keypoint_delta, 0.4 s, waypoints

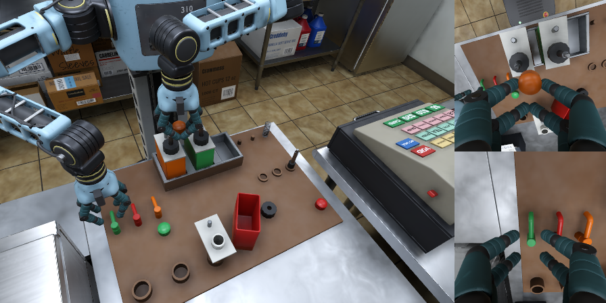R -227 620 333, 4 100 -7, 89 0 46, 28, tips 18 -22 131, 19 22 131, -19 22 131, -19 -22 131. L -67 469 467, 1 100 0, 98 -1 21, 26, tips 18 20 130, 19 -22 131, -19 -8 126, -19 6 126. Base. Camera 703, 7 75 66, 100 -9 0

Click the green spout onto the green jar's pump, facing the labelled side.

R504522500493501500501501504t500499500i500500500m500500500r500500500 L484507505485499497515499504t500489497i500517494m500501500r500499500 B500500500
